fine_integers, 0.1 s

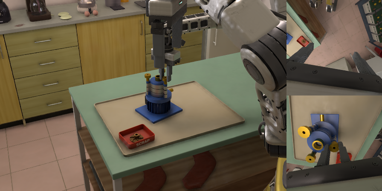R 506 -289 191, 0 0 -100, -95 31 0, 24. L 321 244 530, 0 0 -100, 0 100 0, 110. Base. Camera 110 899 804, 34 -81 -49, -93 -37 -3
50558,-28936,19112,18462,-25408,15,2430,32086,24446,52962,11,-31411,14,11000,0,0,0

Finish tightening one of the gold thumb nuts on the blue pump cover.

50528,-28957,19114,20248,-24009,17,1021,32075,24446,52966,10,-31412,13,11000,13,-8,-1
